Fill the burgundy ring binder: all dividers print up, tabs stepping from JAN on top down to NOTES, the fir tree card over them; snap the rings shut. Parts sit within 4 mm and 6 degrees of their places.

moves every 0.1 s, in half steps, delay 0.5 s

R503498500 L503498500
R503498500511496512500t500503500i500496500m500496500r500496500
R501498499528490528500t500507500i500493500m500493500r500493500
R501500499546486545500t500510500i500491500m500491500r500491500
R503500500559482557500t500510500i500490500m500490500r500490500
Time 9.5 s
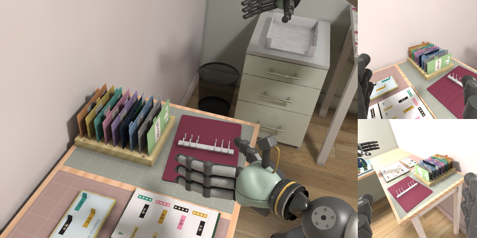C540 R572617524431522432433516573126t500425645i523574647m500574647r477574647e688631558 L522623372435520573576511564126t500576645i523426647m500426647r477426647e637638324

R503498500565480563500t500509500i500490500m500490500r500490500
R501498499566478567500t500507499i500489499m500489499r500489499
R501498499559480560500t500506499i500489499m500489499r500489499
R503498500548484548500t500506500i500489500m500489500r500489500
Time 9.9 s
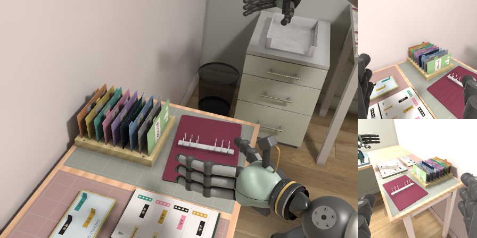C540 R572617524430522432428488569117t500431646i523566647m500566647r477566647e689630559 L522623373435520573576510564126t500576645i523426647m500426647r477426647e637638324

R503498500535488533500t500507499i500490500m500490500r500490500
Rt500508499i500489500m500489500r500489500
R503500500503500503500t500509500i500489500m500489500r500489500
Rt500510500i500488500m500488500r500488500
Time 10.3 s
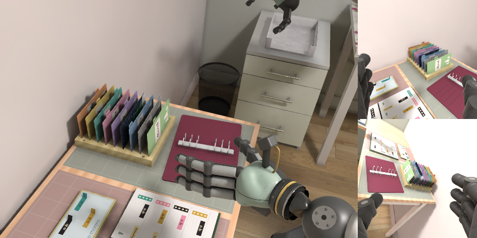C540 R572617524430522432443425534092t500441645i523551646m500551646r477551646e692626561 L522623373435520573576510564126t500576645i523426647m500426647r477426647e637638324

R501498499t500510500i500488500m500488500r500488500
Rt500510500i500488500m500488500r500488500
Rt500510500i500488500m500488500r500488500
Rt500510500i500488500m500488500r500488500 L504498499
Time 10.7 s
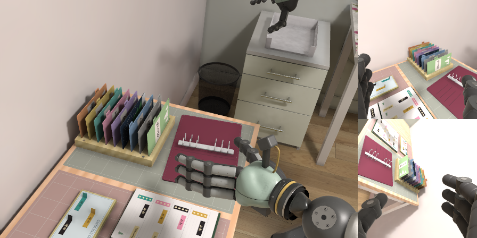C540 R572617524431522432450417523074t500448645i523540646m500540646r477540646e693625562 L522623373435520573576510564126t500576645i523426647m500426647r477426647e637638324

Rt500511500i500488500m500488500r500488500
Rt500512500i500489500m500489500r500489500
Rt500512500i500495500m500495500r500495500 L501498499
Rt500512500i500496500m500496500r500496500
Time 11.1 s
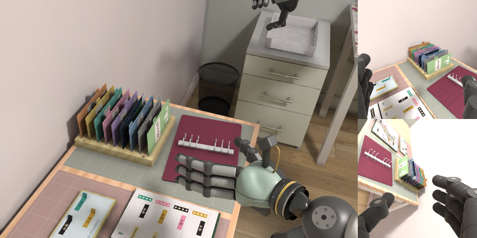C540 R572617524431522432450417524046t500461645i523525647m500525647r477525647e693625562 L522623373435520573576510564126t500576645i523426647m500426647r477426647e637638324

Rt500512500
Rt500507500i500499500m500499500r500499500
Rt500509497i500494498m500494498r500494498 B501502500
Rt500502500i500499500m500499500r500499500 B505508502
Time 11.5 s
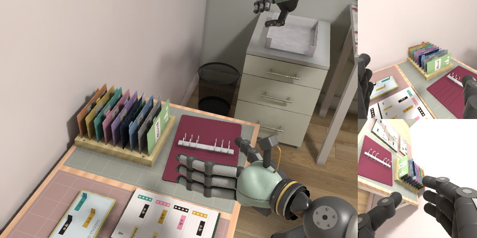C540 R572617524431522432450417524025t500472645i523514647m500514647r477514647e693625562 L523623372435520573576510564126t500576645i523426647m500426647r477426647e637638324

Rt500504500i500501500m500501500r500501500 B511518506
Rt500505498i500498499m500498499r500498499 B518529509
Rt500499500i500501500m500501500r500501500 B523537511
Rt500499500 B528545513
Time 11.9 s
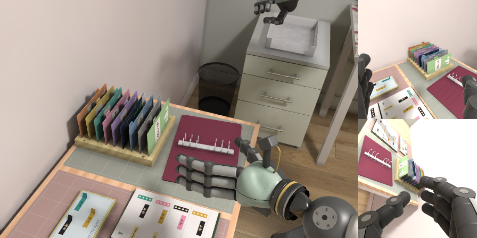C540 R572617524430522432450417524012t500482645i523512646m500512646r477512646e692625562 L523623372435520573576511564126t500576645i523426647m500426647r477426647e637638324

Rt500505498i500498499m500498499r500498499 B531551515
Rt500513495i500494498m500494498r500494498 B532553516
Rt500514494i500493497m500493497r500493497 B532554516
Rt500509497i500496499m500496499r500496499 B531552516
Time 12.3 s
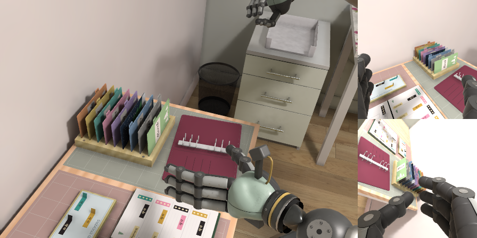C540 R557617511433522430449417522007t500486644i523510646m500510646r477510646e679625554 L512623358433520571574511566126t500576645i523426647m500426647r477426647e629638315

Rt500493504i500506502m500505502r500506502 B530550515
Ri500507503r500507503 B527545514
B523537511
Rt500496502 B517527508
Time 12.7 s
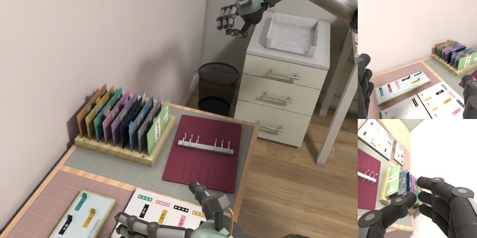C540 R535617490436522427448417520000t500494641i523506644m500508645r477506644e653625537 L496623335430520569571510569126t500576645i523426647m500426647r477426647e614638295

B511518506
B505507503
hold
hold
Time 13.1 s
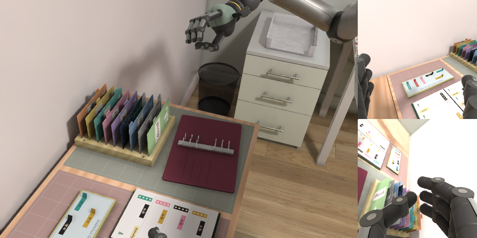C540 R513617467439523424447417517006t500488644i523511646m500512646r477511646e631625521 L481624311427520566568510573126t500576645i523426647m500426647r477426647e602638278

hold
hold
hold
hold
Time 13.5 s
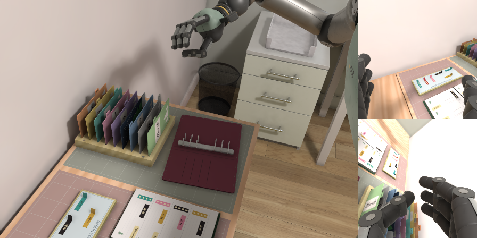C540 R510617464440522424447417517008t500487645i523512646m500512647r477512646e625625517 L480623308427520565568510573126t500576645i523426647m500426647r477426647e600638274

hold
hold
R500498500501498501500 L501498504500502500500
R499498499503494506500 L502500509
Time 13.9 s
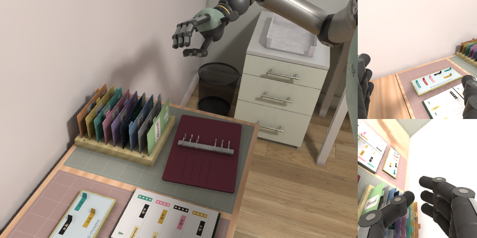C540 R510617464440522424447417517008t500487645i523512646m500512647r477512646e625625518 L480623308427520565567510573126t500576645i523426647m500426647r477426647e600638274

R499500499505490509500 L502500517500506500500
R497498497508484512500 L504498529500510500500
R495498497512478519500 L508496541500512500500
R495498497516472523500 L511498552501514499500
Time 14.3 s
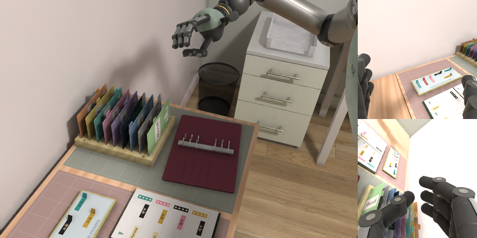C540 R510617464440522423448417517008t500487645i523512646m500512647r477512646e625625518 L480623308427520565568510573126t500576645i523426647m500426647r477426647e599638274

R495498497518466526500 L518500565501516499500
R495496497521462529500 L524500578500518500500
R496496498525462531500 L528502585501518501500
R497496497527460533500 L534502588501520501500
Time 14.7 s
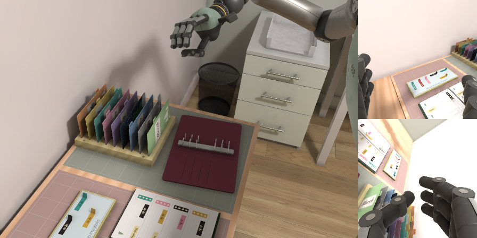C540 R509617464447522418455411505008t500487645i523512646m500512647r477512646e620621521 L481623315431520570572510568126t500576645i523426647m500426647r477426647e597638274

R499498496528460531500 L538502590501518499500
R497498494528460531500 L541504590501518499500
R499500493529458533500e425438503 L542506589501518501500
R499500493532458533500e430424503 L543508590501518501500
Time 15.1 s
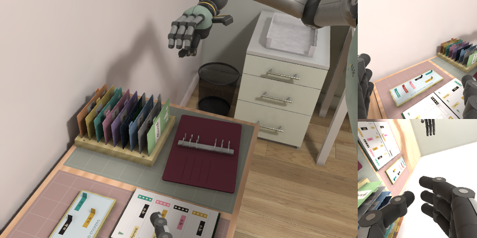C540 R508617463466526410477404481008t500487645i523512646m500512647r477512646e608611526 L485624331441520578581510558126t500576645i523426647m500426647r477426647e595639275

R497502494535458533500e434420498 L546510593501518499500
R498504491537456532500e437420490 L549514596501518499500
R495506491541454533500e438412485 L550518600503518500500
R493510490541454533500e447410480 L549520599501518501500
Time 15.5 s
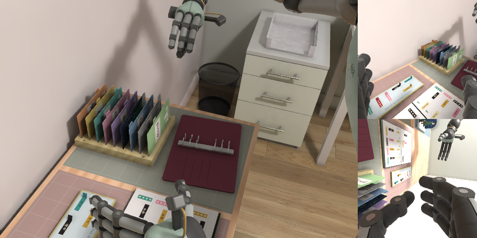C540 R507618462486539409510409459008t500487645i523512646m500512647r477512646e592600528 L494625352452520586588509547126t500576645i523426647m500426647r477426647e594642279

R492514488544454531500e446414476 L550522598501518501500
R491516487547456531500e451420469 L552524596503518500500
R488520487549458528500e455418465 L549530593501518499500
R487524485551458527500e453416456 L545534592500518500500
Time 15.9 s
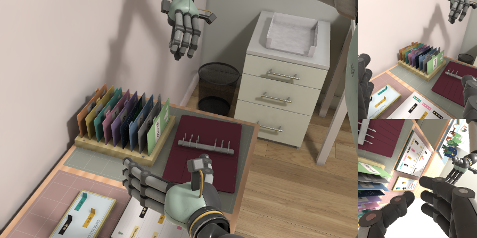C540 R506620461504565424551433446008t500487645i523512646m500512647r477512646e578582527 L505629376466518592594508533126t500576645i523426647m500426647r477426647e592647285

R484530482550460522500e449424446 L541540584501518499500
R478534479550464520500e447422435 L541544584503516500500
R474542480544472517500e447432426 L536548578501514501500
R471546480538478512500e446452425 L533552575500512500500
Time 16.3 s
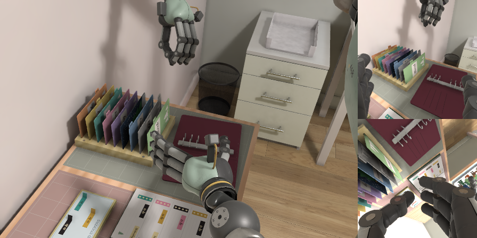C540 R504625459508588454580467450008t500487645i523512646m500512647r477512646e568563521 L516635398479517596598508520126t500576645i523426647m500426647r477426647e590653295

R470548481528484507500e447486435 L528554564500508500500
R468546483518490505500e453510448 L521554554500506500500
R471544486e464520463 L516548542
R477534489 L510536529
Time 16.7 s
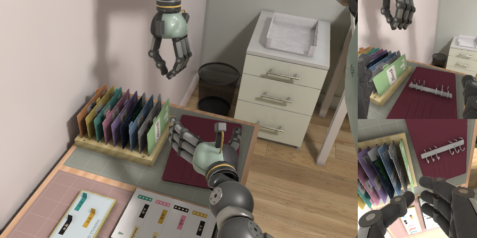C540 R499633457503599485593491464008t500487645i523512646m500512647r477512646e557547507 L524644415489516598599508510126t500576645i523426647m500426647r477426647e590657306

R485526492501500501500 L507528520
R492516494 L504516510
R496506496 L503506503
hold
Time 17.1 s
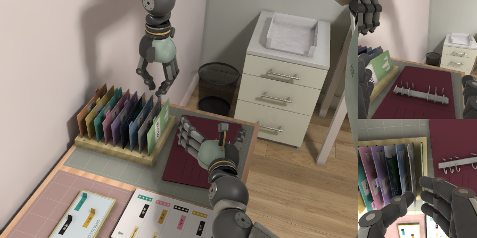C540 R492643453501600500596499472008t500487645i523512646m500512647r477512646e547547496 L529656427494516599600508505126t500576645i523426647m500426647r477426647e592659314

R501498499
hold
hold
hold
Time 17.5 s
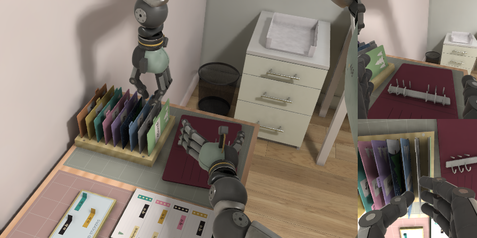C540 R489647452500600500596500472008t500487645i523512646m500512647r477512646e545549493 L530660430494516599600508505126t500576645i523426647m500426647r477426647e593660316

hold
R504496499
hold
L503500500
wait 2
R504514504
R508528512
R511538515499502499500
